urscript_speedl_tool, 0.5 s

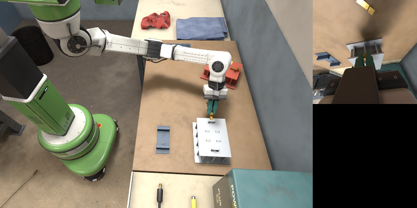R 234 733 455, -2 91 -42, 100 0 -6, 11. Base. Camera 823, -2 83 56, 100 3 0

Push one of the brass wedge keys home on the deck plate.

speedl(in_tool([-0.045, -0.001, 0.019, 0.00, 0.06, 0.00]), a=5)
rq_move(255)
set_base([0.000, 0.000, 0.000])
